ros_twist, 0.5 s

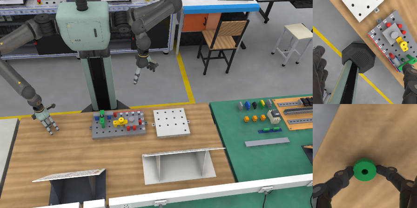R 459 -312 23, 0 0 -100, 77 64 0, 33, tips 0 -27 145, 23 97 134, 0 24 146, -23 98 133. L 405 329 353, 0 0 -100, 72 -69 0, 126, tips 0 76 145, 23 -74 147, 0 -74 147, -23 -74 147. Base. Camera 1481 222 1379, -63 11 -77, 13 99 4

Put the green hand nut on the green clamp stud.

right_twist: {linear: {x: 0.004, y: 0.034, z: 0.065}, angular: {x: 0.00, y: 0.00, z: 0.00}}
right_gripper: {position: 0.018}
right_thumb: {thumb_x: 0.000, thumb_y: 0.004, thumb_z: -0.001}
right_index: {index_x: 0.000, index_y: -0.012, index_z: 0.009}
right_middle: {middle_x: 0.000, middle_y: -0.004, middle_z: 0.000}
right_ring: {ring_x: 0.000, ring_y: -0.014, ring_z: 0.009}
left_twist: {linear: {x: 0.000, y: -0.001, z: 0.000}, angular: {x: 0.00, y: 0.00, z: 0.00}}
left_gripper: {position: 0.126}
left_thumb: {thumb_x: 0.000, thumb_y: 0.000, thumb_z: 0.000}
left_index: {index_x: 0.000, index_y: 0.000, index_z: 0.000}
left_middle: {middle_x: 0.000, middle_y: 0.000, middle_z: 0.000}
left_ring: {ring_x: 0.000, ring_y: 0.000, ring_z: 0.000}
cmd_vel: {linear: {x: 0.000, y: 0.000}, angular: {z: 0.000}}
